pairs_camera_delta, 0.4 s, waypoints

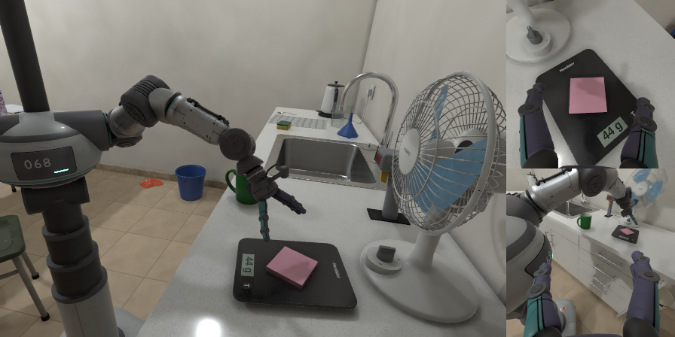R -487 -34 469, 85 15 51, 48 20 -86, 83, tips 0 -50 96, 8 49 97, -8 49 97. L 59 102 510, 51 86 -8, -65 32 -69, 83, tips 0 57 93, 8 -53 95, -8 -57 93. Camera 1320, 6 -91 -40

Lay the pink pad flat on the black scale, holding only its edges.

R: position x=+0 y=+0 z=+0 | L: position x=-25 y=-74 z=-9 rotation rx=+0.1 ry=+0.0 rz=+0.0 thumb thumb_x=+0 thumb_y=-1 thumb_z=+1 index index_x=+0 index_y=+0 index_z=+0 middle middle_x=+0 middle_y=+0 middle_z=+0
